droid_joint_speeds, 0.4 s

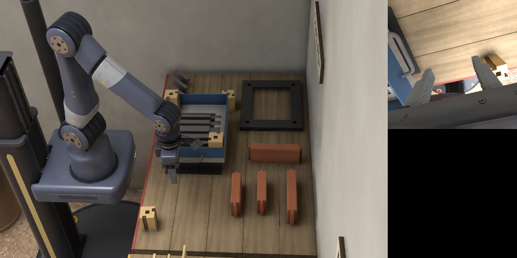R joints 20 12 111 0 56 -23, 354 -104 152, 1 0 -100, 5 -100 0, 62. Torso joints 410. Base. Camera 642 -1259 1465, -13 71 -69, 99 11 -8

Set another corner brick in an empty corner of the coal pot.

[0.73, 0.08, 0.25, 0.00, -0.34, -0.79, 0.44, 0.000, 0.000, 0.000, 0.000]
